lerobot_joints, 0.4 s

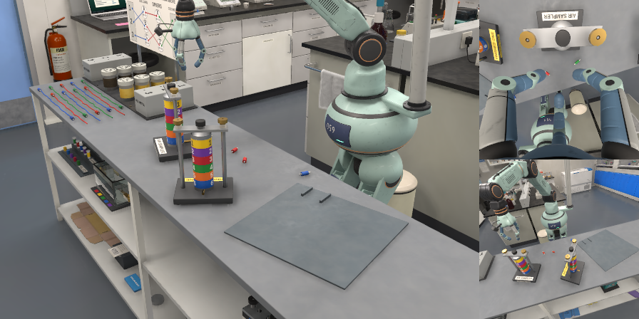R joints 21 35 63 2 76 112, 568 -211 321, 1 -1 -100, -68 -73 0, 48, tips 0 -32 146, 28 16 147, -27 16 146. Torso joints 306. Base. Camera 1161 1389 783, -40 -81 -44, -89 45 -2
{"j1.pos": 20.6, "j2.pos": 35.1, "j3.pos": 63.1, "j4.pos": 1.7, "j5.pos": 75.8, "j6.pos": 112.1, "grip.pos": 33, "thumb_x.pos": 0.0, "thumb_y.pos": -31.9, "thumb_z.pos": 146.4, "index_x.pos": 27.8, "index_y.pos": 16.2, "index_z.pos": 146.9, "middle_x.pos": -27.1, "middle_y.pos": 15.7, "middle_z.pos": 146.5, "t1.pos": 305.7, "forward.pos": 0.0, "left.pos": 0.0, "turn_left.pos": 0.0}

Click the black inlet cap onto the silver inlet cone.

{"j1.pos": 20.6, "j2.pos": 29.7, "j3.pos": 71.7, "j4.pos": 1.8, "j5.pos": 72.9, "j6.pos": 111.9, "grip.pos": 34, "thumb_x.pos": 0.0, "thumb_y.pos": -31.2, "thumb_z.pos": 146.6, "index_x.pos": 27.3, "index_y.pos": 15.8, "index_z.pos": 146.9, "middle_x.pos": -27.5, "middle_y.pos": 15.9, "middle_z.pos": 146.6, "t1.pos": 305.6, "forward.pos": 0.1, "left.pos": -0.1, "turn_left.pos": 0.0}
